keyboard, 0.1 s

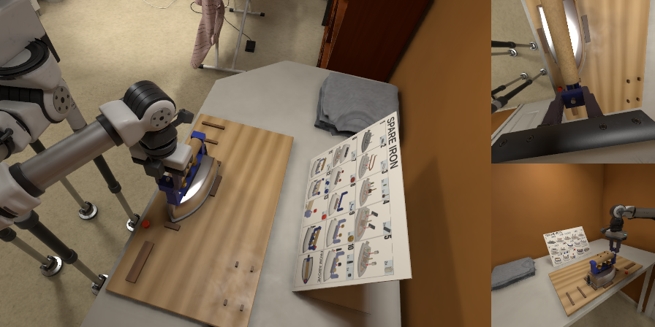R -131 566 362, 0 100 -1, 96 0 -28, 34. Base. Camera 752, 6 80 60, 100 -7 0

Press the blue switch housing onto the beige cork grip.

> x10
